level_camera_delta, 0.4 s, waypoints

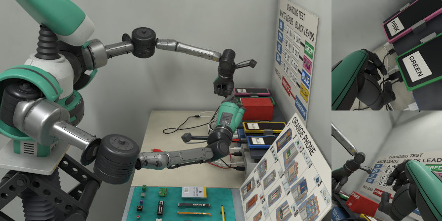R 208 504 1267, 38 30 88, 15 -95 26, 7, tips 17 31 106, 18 63 107, 6 43 74, -10 40 66, -21 39 60. L 247 596 1608, 5 99 -10, 3 -10 -99, 7, tips 18 -31 107, 18 -63 108, 6 -43 74, -10 -40 66, -22 -39 60. Base. Camera 714, -1 36 93, 100 2 0

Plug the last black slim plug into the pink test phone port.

R500500500500500500499i501500500m500500500r500500500l500500500 L441469525502484493500t500501500i500500500m500500500r500500499l500500500 B500500499
